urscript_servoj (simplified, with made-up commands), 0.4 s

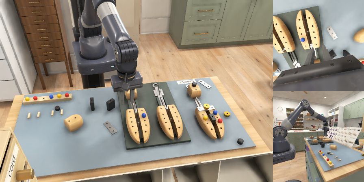R joints -4 47 61 0 72 6, 618 41 132, 1 0 -100, -3 -100 0, 27. Torso joints 541. Base. Camera 1285 -153 766, -72 25 -64, 32 95 1
servoj([-0.0728, 0.8183, 1.0602, -0.0028, 1.2556, 0.1063])
rq_move(193)
set_torso([0.541])
set_base([0.000, 0.000, 0.0000])

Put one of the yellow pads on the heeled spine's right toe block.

servoj([0.1239, 0.6600, 1.3314, -0.0010, 1.1414, 0.1366])
